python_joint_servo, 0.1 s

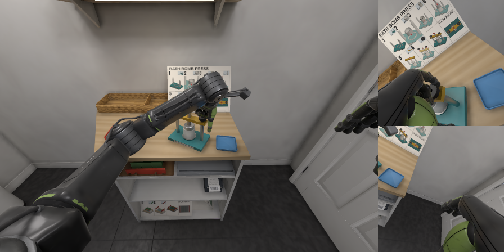R joints 119 61 -73 121 -88 101 -120, 392 -234 302, 0 0 -100, 100 0 0, 96, tips 15 -12 123, 21 106 124, 4 106 125, -13 107 122, -28 104 102. L joints 78 18 -56 90 36 -109 68, 579 93 157, 1 0 -100, -94 -33 -1, 49, tips 15 -7 124, 17 -98 124, 6 -44 74, -10 -40 66, -21 -39 59. Torso joints 361. Camera 109 25 494, 76 25 -60, 30 -95 0
right.servo_j([2.077, 1.059, -1.268, 2.113, -1.537, 1.758, -2.095])
right.gripper.move(0.096)
right.move_thumb(0.015, -0.012, 0.123)
right.move_index(0.021, 0.106, 0.124)
right.move_middle(0.004, 0.106, 0.125)
right.move_ring(-0.013, 0.107, 0.122)
right.move_little(-0.028, 0.104, 0.102)
left.servo_j([1.358, 0.309, -0.983, 1.568, 0.637, -1.908, 1.182])
left.gripper.move(0.049)
left.move_thumb(0.015, -0.007, 0.124)
left.move_index(0.017, -0.098, 0.124)
left.move_middle(0.006, -0.044, 0.074)
left.move_ring(-0.010, -0.040, 0.066)
left.move_little(-0.021, -0.039, 0.059)
torso.move(0.361)

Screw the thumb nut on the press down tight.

right.servo_j([2.079, 1.056, -1.267, 2.118, -1.536, 1.760, -2.087])
left.servo_j([1.385, 0.342, -1.039, 1.633, 0.690, -1.974, 1.323])
left.gripper.move(0.041)
left.move_index(0.016, -0.081, 0.125)
left.move_middle(0.006, -0.044, 0.073)
left.move_little(-0.021, -0.039, 0.060)
torso.move(0.362)
